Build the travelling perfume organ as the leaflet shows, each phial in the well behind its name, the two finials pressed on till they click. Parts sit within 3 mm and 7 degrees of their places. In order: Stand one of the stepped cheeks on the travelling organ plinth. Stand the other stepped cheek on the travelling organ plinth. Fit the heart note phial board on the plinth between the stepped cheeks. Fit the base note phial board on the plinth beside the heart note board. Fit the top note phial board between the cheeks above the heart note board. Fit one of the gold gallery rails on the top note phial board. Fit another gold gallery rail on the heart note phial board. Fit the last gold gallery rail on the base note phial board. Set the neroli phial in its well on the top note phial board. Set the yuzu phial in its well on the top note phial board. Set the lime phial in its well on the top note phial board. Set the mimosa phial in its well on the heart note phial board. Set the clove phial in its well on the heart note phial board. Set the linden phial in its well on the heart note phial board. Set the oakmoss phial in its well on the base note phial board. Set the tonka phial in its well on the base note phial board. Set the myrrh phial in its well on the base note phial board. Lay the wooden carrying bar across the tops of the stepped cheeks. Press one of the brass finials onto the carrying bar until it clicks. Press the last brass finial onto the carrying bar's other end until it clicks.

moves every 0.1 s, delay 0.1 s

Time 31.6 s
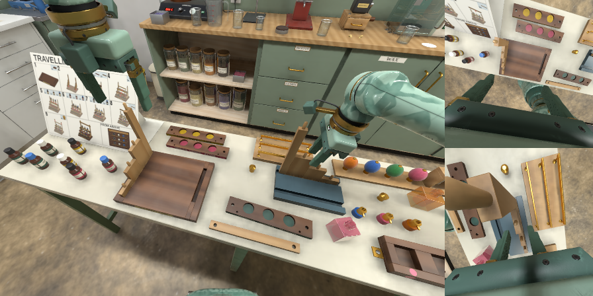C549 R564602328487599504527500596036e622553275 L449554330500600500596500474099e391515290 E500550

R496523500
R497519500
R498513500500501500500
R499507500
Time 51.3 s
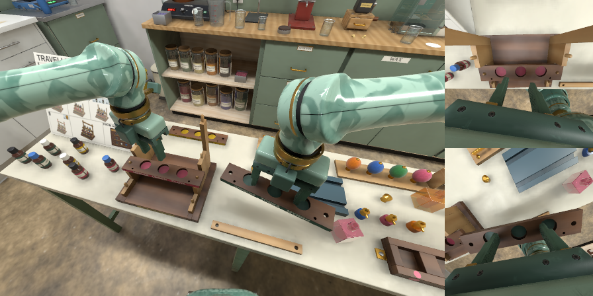C549 R528588297499600499587500451082e601531297 L455589324500600500588500452042e390538294 E500550

B509547542
B511554549
B511556551
B510554550
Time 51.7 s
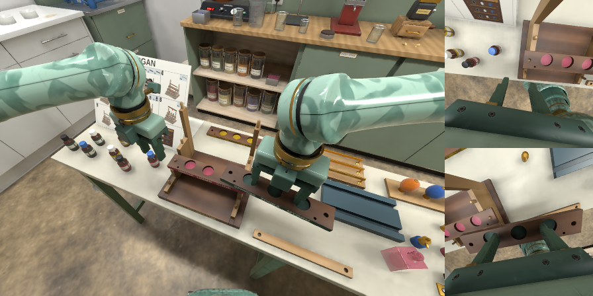C549 R528588297500600499587500451082e605531295 L456589324500600500588500452042e395538295 E500550

B509548544
B508538534
B505524521
B502509509
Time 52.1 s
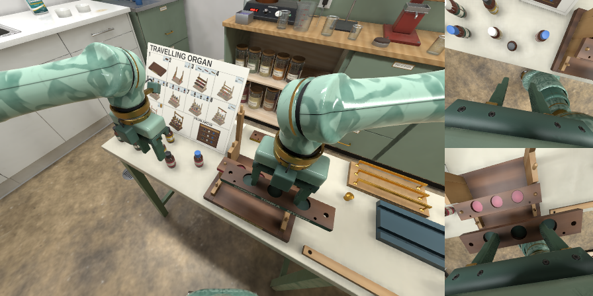C549 R528588297500600499587499451082e603531296 L456589324501600500588499452042e393538294 E500550

hold
hold
hold
R498499500
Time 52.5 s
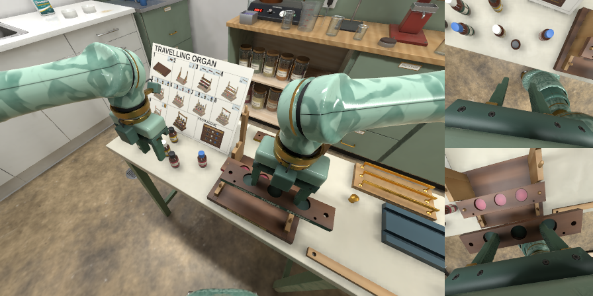C549 R528588297499600499587500451082e600531298 L455589324500600500588500452042e389538293 E500550

hold
hold
hold
hold
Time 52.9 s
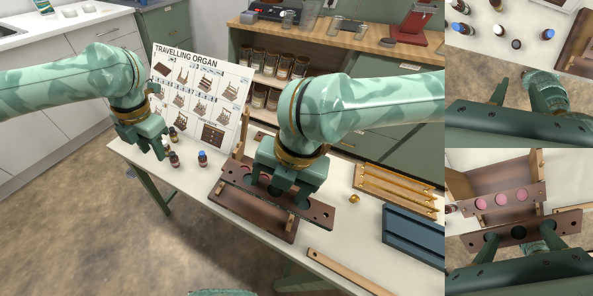C549 R528588297500600499587500451082e600531298 L455589324500600500588500452042e390538293 E500550

R500500499 L499499505
R502504498 L498499512
R504519497501500500500 L495507524
R505534497 L493516535
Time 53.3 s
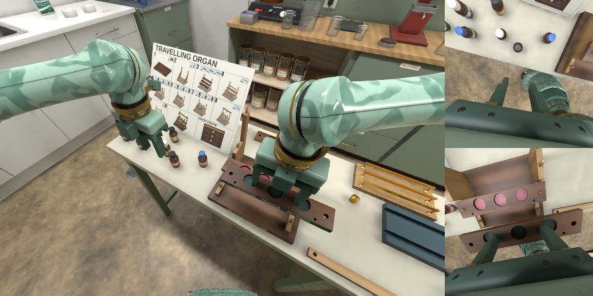C549 R528590297500600499587500451082e601531298 L455589328500600500588500452042e391538294 E500550

R504542498 L490522543
R502541499 L488523544501501500500
R500530499e499525498 L489520541501501500500
R499517499e500517498 L492515535
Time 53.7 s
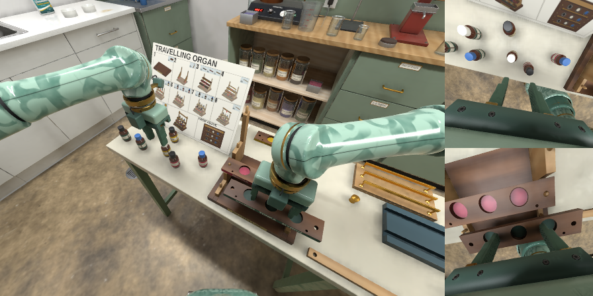C549 R530607296500600500587500451082e602543296 L451598346500600499587499451042e396545297 E500550

R500508499 L496512522
L498509510
R500500499 L499506503
hold
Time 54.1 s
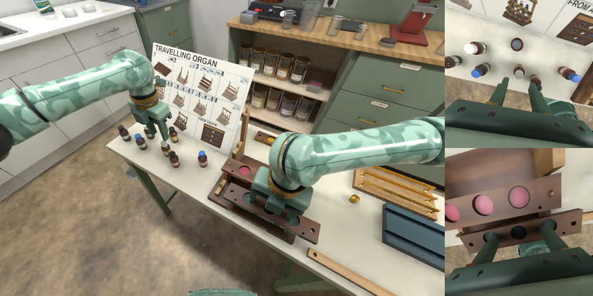C549 R530611296500600500587500451082e602548296 L449603355500600500587500451042e401548300 E500550

hold
hold
hold
R495500504500501500500
R491500510
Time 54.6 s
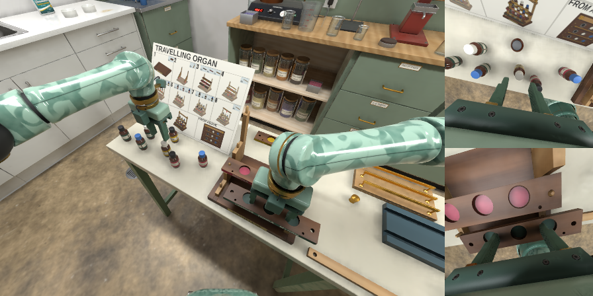C549 R530611296500600500587500451082e602548296 L449604355500600500587500451042e401549300 E500550

R486500515500501500500 L500500500
R484501517500501500500
R486501514
R491500509
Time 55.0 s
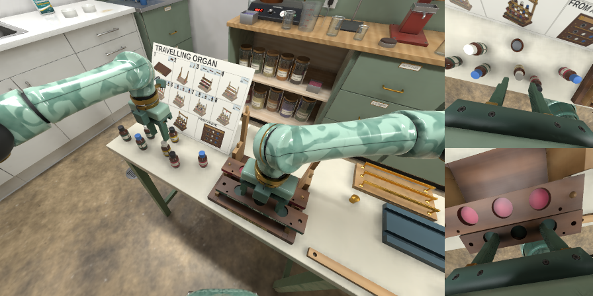C549 R524612302500600499586499450082e596548299 L449604355500600500587500451042e401549300 E500550

R496501504
R499503501
R500504499
R500505499
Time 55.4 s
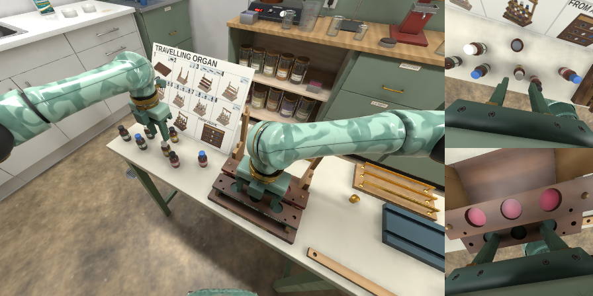C549 R522613304500600499586500450082e594549300 L449604355500600500587500451042e401549300 E500550

R500507500
R500508500
R500508499
R500507499
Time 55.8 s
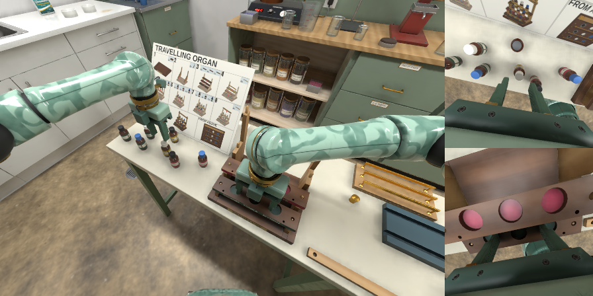C549 R522616304500600500586500450082e593551300 L449604355500600500587500451042e401549300 E500550

hold
R500501500
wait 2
R500501500500500500513
hold
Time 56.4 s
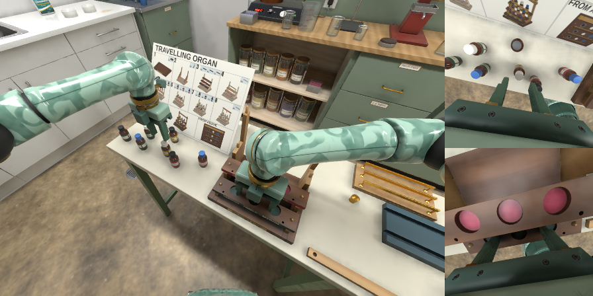C549 R522617304500600500586500450082e593552300 L449604355500600500587500451042e401549300 E500550

hold
hold
R500494499
R500486499
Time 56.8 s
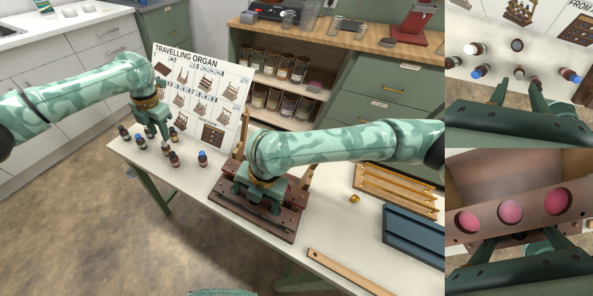C549 R522618304500600499586500450095e593553300 L449604355500600500587500451042e401549300 E500550

R502478497500500500504
R504471494e506481500
R509469500e509480498
R515473513e514482495
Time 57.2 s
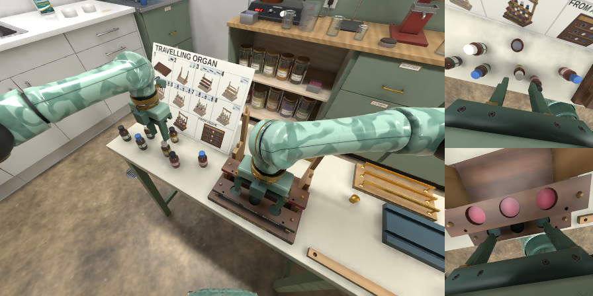C549 R523609303500600500586500450099e595547300 L449604355500600500587500451042e401549300 E500550

R520478527e517486492
R524479538e516489491
R526482544
R527488546501500500500
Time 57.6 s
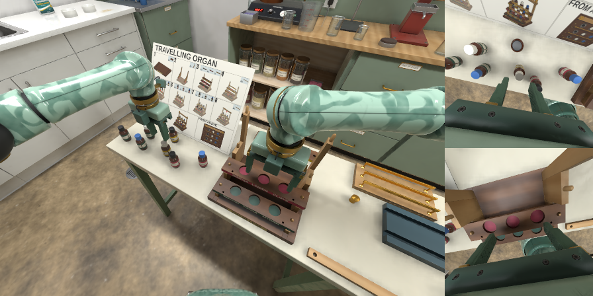C549 R531598313500600499586500450099e601540297 L449604355500600500587500451042e401549300 E500550

R527495548
R527504547
R527512546
R526520545501500499500
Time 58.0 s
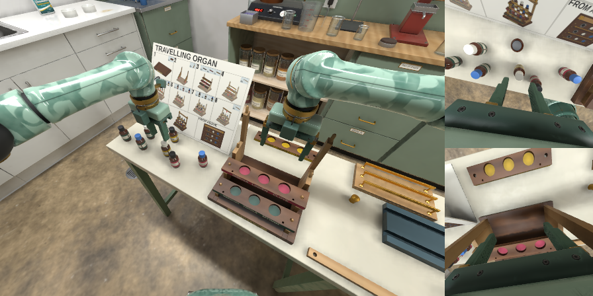C549 R543596334499600499586500450099e604540295 L449604355500600500587500451042e401549300 E500550

R525525543
R524528541
R522529537
R519527532
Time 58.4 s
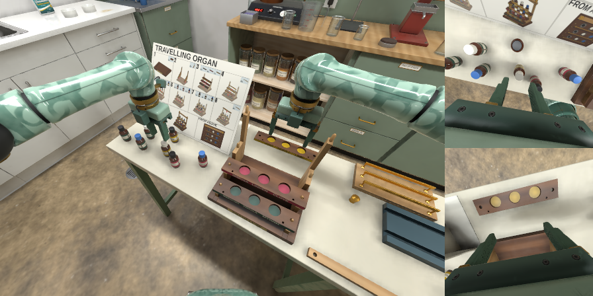C549 R554606352500600499587500450099e600547297 L449604355500600500587500451042e401549300 E500550

R514523523
R507516513
R503510506
R501505502
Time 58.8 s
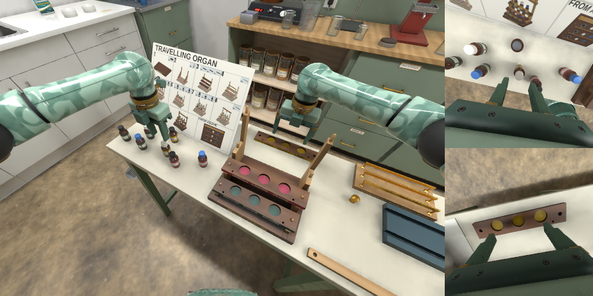C549 R561616362500600499587500450099e594552299 L449604355500600500587500451042e401549300 E500550

hold
hold
hold
hold
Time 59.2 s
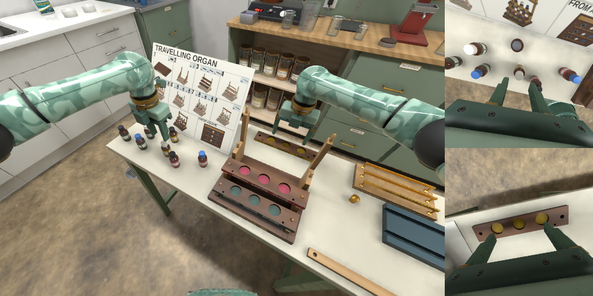C549 R561617363500600500587500450099e594553299 L449604355500600500587500451042e401549300 E500550

R500506500
R500513501499500500500
R500519501499500501500
R500521500499500501500
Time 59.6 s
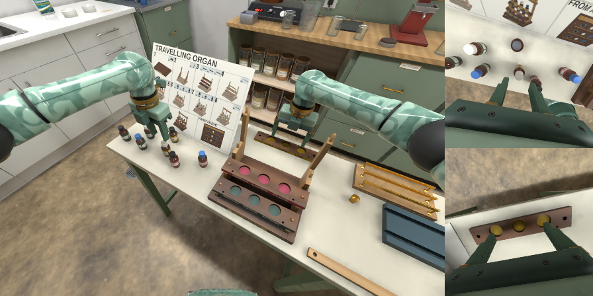C549 R561621364500600499587500450099e593554300 L449604355500600500587500451042e401549300 E500550

R501519499
R500512500
R500506500
hold
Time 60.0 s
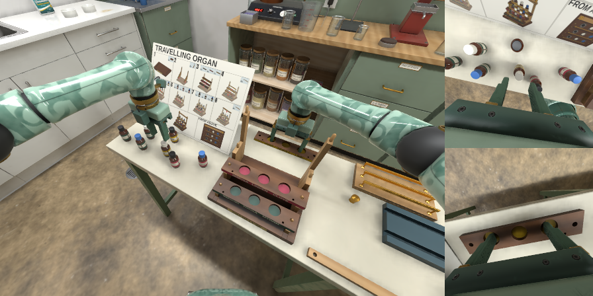C549 R561628364499600498587500450099e590558300 L449604355500600500587500451042e401549300 E500550

hold
R500499499500500500460
R500499499500500500460
R500499499500500500460
R500499500500500500490
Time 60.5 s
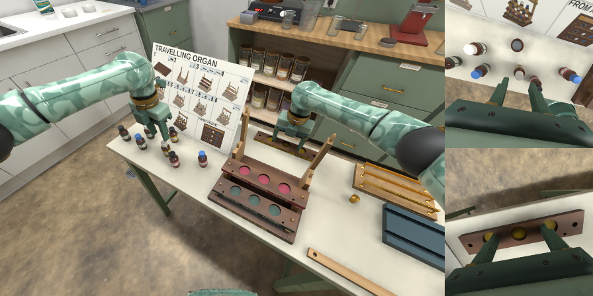C549 R561628363500600498587499450082e590559300 L449604355500600500587500451042e401549300 E500550

R500498500500500500490
R500491500501500500490
R499481498
R496466494
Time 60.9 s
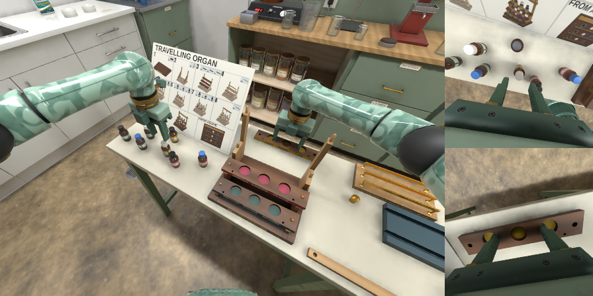C549 R562626364500600499586500450082e591558299 L449604355500600500587500451042e401549300 E500550

R493454490
R490448487499500500500
R488447485
R488446484
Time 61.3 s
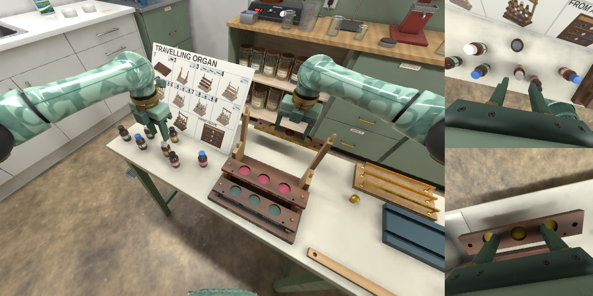C549 R558607360500600499586500450082e596550299 L449604355500600500587500451042e401549300 E500550

R488446483
R486447481
R486448479
R486450475
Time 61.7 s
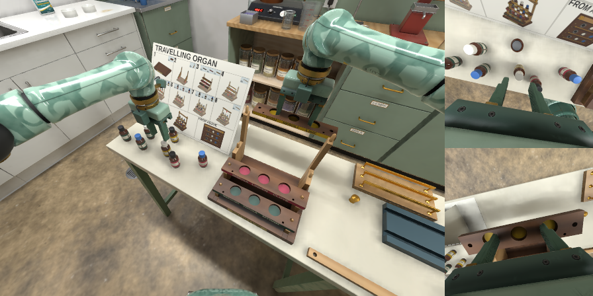C549 R552584352499600499586500450082e599537298 L449604355500600500587500451042e401549300 E500550

R486453471
R486459464
R486468457
R487482451500500499500
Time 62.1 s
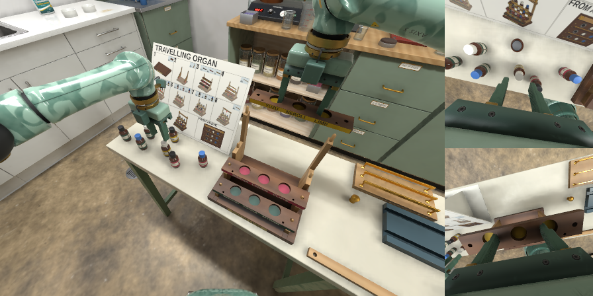C549 R546565339499600499586500450082e602523295 L449604355500600500587500451042e401549300 E500550

R489496448e512492489
R492512455
R496525466
R499538482
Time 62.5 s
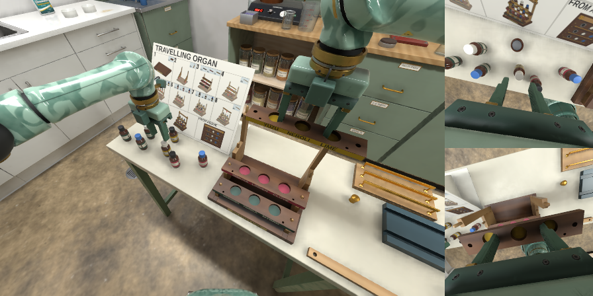C549 R542566320500600500586500450082e607519291 L449604355500600500587500451042e401549300 E500550

R501546496
R502546503
R502540504
R501528503
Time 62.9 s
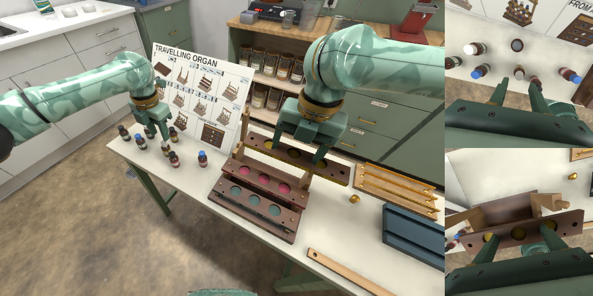C549 R542585318500600499586499450082e609529291 L449604355500600500587500451042e401549300 E500550

R501516501e501515500
R501507500
R500502500
hold
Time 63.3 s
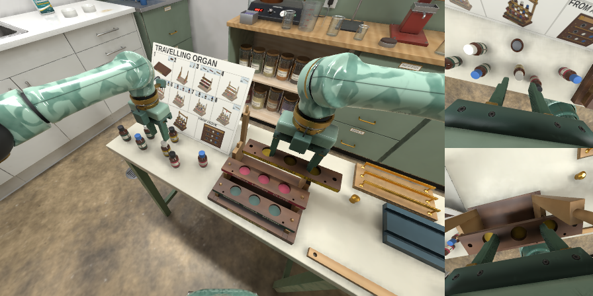C549 R543592319500600499586499450082e609536291 L449604355500600500587500451042e401549300 E500550

hold
hold
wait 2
R496500504
R491501509
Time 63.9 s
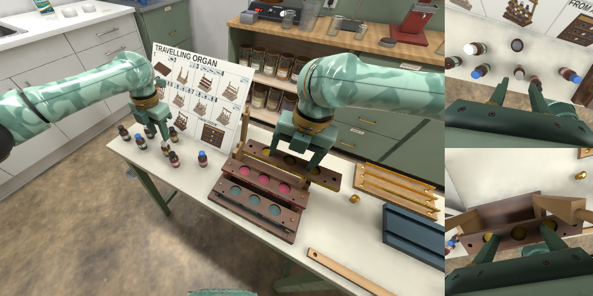C549 R543592319500600499586499450082e609536292 L449604355500600500587500451042e401549300 E500550

R486502513500500501500
R484503516
R487502513
R491501508
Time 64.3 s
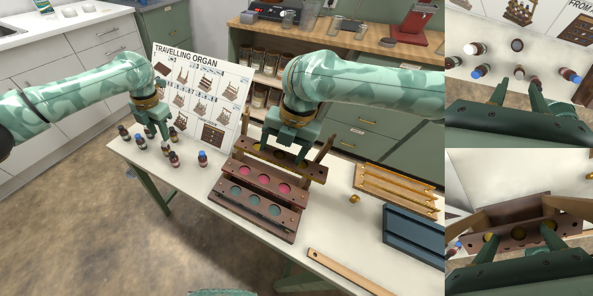C549 R537593325500600499586500450082e604537296 L449604355500600500587500451042e401549300 E500550

R496501504
R499502501
R500504500
R500505499
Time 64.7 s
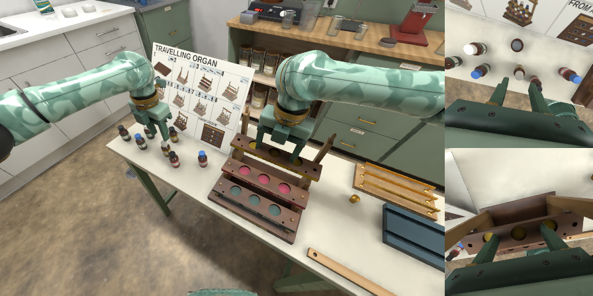C549 R535594327500600499586500450082e601538297 L449604355500600500587500451042e401549300 E500550

R500507499
R500508499
R500508500
R500507500
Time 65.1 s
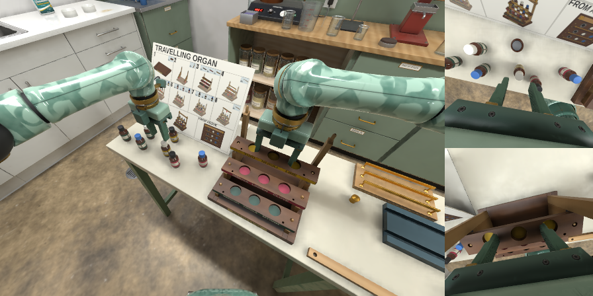C549 R535598327500600499586500450082e601540297 L449604355500600500587500451042e401549300 E500550

hold
R500501499
hold
hold
R500501499500500500513
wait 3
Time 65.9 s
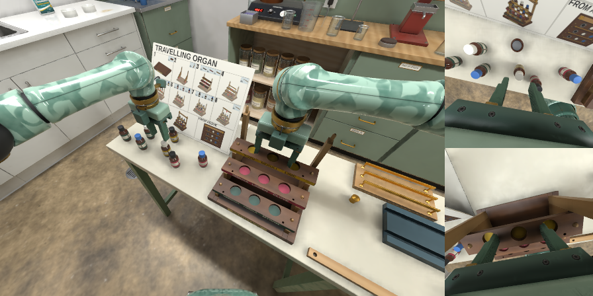C549 R535599327500600499586500450082e601541297 L449604355500600500587500451042e401549300 E500550

hold
hold
R500497499
R501489499
R507485503500497501460
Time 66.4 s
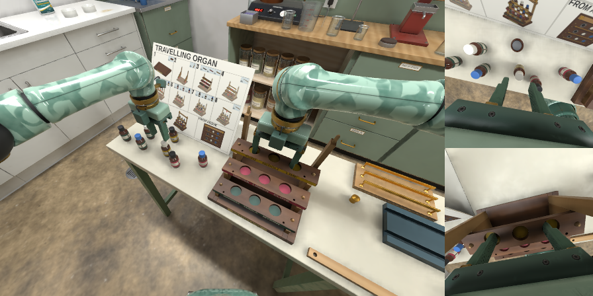C549 R535599327500600499586499450095e601540297 L449604355500600500587500451042e401549300 E500550

R519486509500491500460
R530491514500486500460
R537495517500483500471
R541498516501482500500
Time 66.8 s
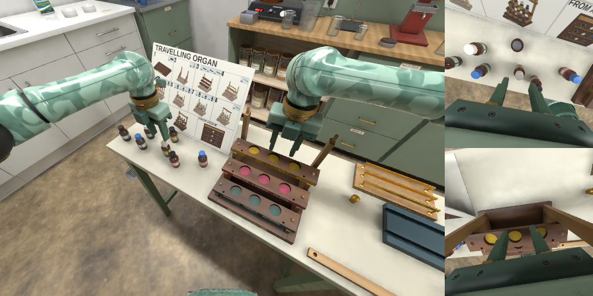C549 R543593330500600499592500461043e605538295 L449604355500600500587500451042e401549300 E500550

R543500512501481500500
R544504506500480499500
R546507500500480499500
R546509493501481500500
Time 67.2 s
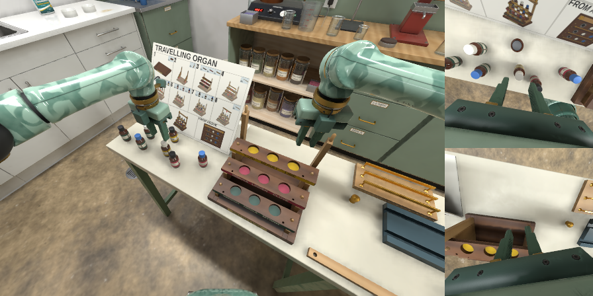C549 R561594335500600499599500488026e614541287 L449604355500600500587500451042e401549300 E500550

R547511486501481500500
R547513482500481499500
R547515478500481499500
R547516476500481500500
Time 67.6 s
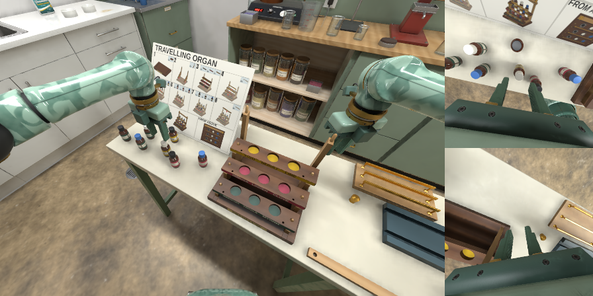C549 R581599330500600499599500517026e625545273 L449604355500600500587500451042e401549300 E500550

R547515475500481500500
R545513475500481499500
R544511477500481499500
R543508479500480500500
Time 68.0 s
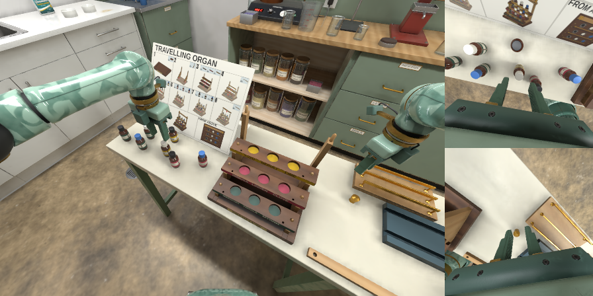C549 R601605320500600500590500544026e633544255 L449604355500600500587500451042e401549300 E500550

R542506480500480500500
R540504481500481500500
R538501483500481500500
R536501485501481499500
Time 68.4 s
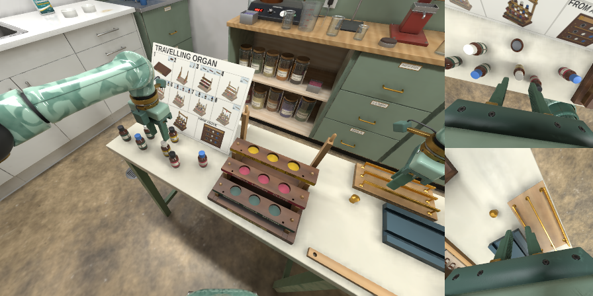C549 R620608311500600500574500568026e637540242 L449604355500600500587500451042e401549300 E500550

R534502486501482499500
R527504489500486500500
R516505493500491500500
R508505497
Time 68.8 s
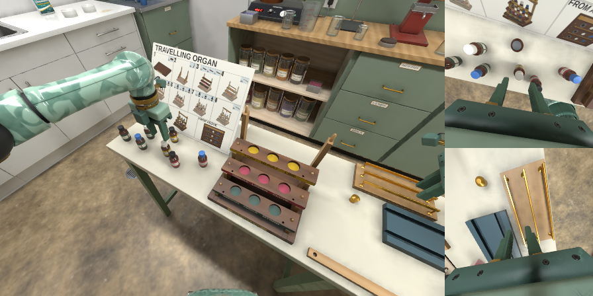C549 R634609305500600500554500584026e637537235 L449604355500600500587500451042e401549300 E500550

R503503498500498500500
hold
hold
hold
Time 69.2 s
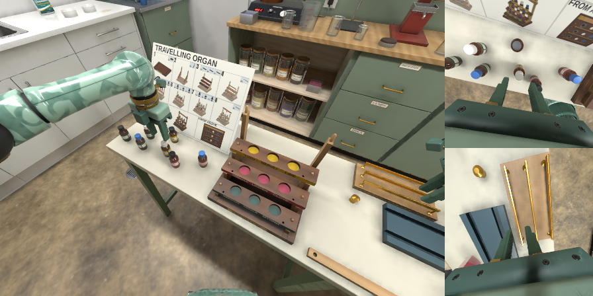C549 R636611304500600500550500586026e638537234 L449604355500600500587500451042e401549300 E500550

hold
R499506500499501499500
R499512500
R499517500499501500500
R499519499499501500500
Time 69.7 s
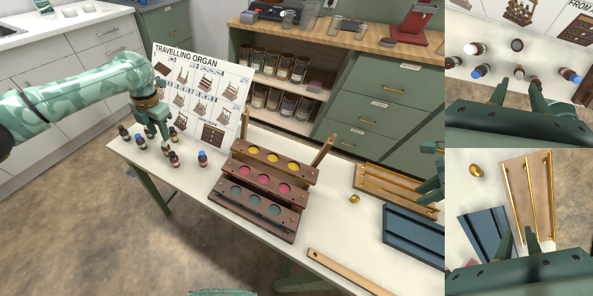C549 R636614304500600499551500586026e638538235 L449604355500600500587500451042e401549300 E500550

R499516499499501500500
R500511499
hold
R500501500
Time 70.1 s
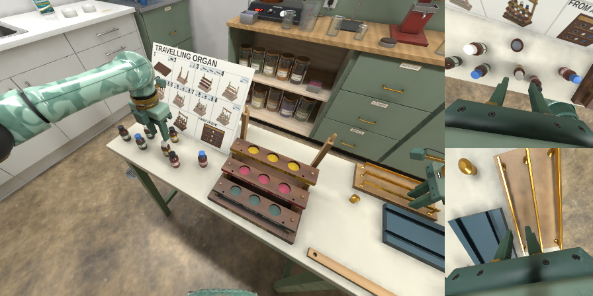C549 R636621304500600498552502585026e637540237 L449604355500600500587500451042e401549300 E500550

hold
R500499500500500500474
hold
hold
hold
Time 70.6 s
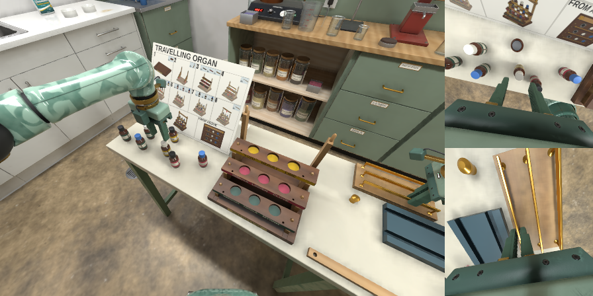C549 R636621304500600498552502585003e637540238 L449604355500600500587500451042e401549300 E500550

R499495499
R499488499
R494479496
R484471491
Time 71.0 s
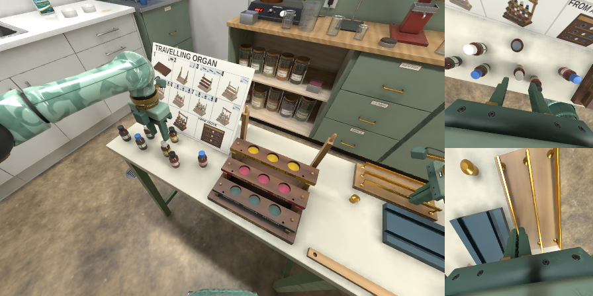C549 R635619304500600498552502585003e637539237 L449604355500600500587500451042e401549300 E500550

R474466486
R466465481
R461467481
R458469483500499501500
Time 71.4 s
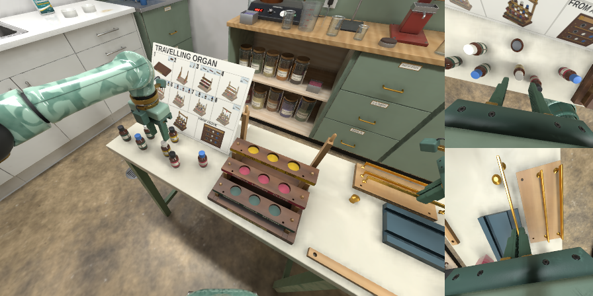C549 R625605298501600498552501585003e638534230 L449604355500600500587500451042e401549300 E500550

R455472487
R453475492
R451478498
R449481504
